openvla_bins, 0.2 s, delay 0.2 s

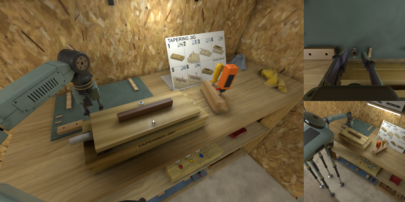R -249 58 583, 0 75 66, 91 -28 32, 39. Base. Camera 476, 0 -75 -66

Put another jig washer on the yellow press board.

128 129 129 128 128 128 83 128 128 128
